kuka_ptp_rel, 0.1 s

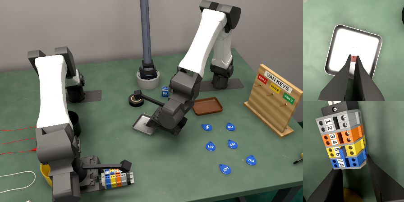R joints 7 47 65 80 83 94, 467 -187 18, -22 10 -97, 98 4 -21, 43. L joints 41 23 110 43 64 102, 261 -26 19, -24 -37 -90, -86 50 2, 10. Camera 869 -88 664, -74 9 -66, 12 99 -1

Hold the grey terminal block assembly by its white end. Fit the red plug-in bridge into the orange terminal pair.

R: PTP_REL {A1 0.19, A2 -0.79, A3 1.37, A4 -0.89, A5 -0.40, A6 2.01}
R: GRIP(39.2)
L: PTP_REL {A1 0.58, A2 -1.02, A3 -1.87, A4 1.35, A5 1.69, A6 -0.99}
L: GRIP(0.0)
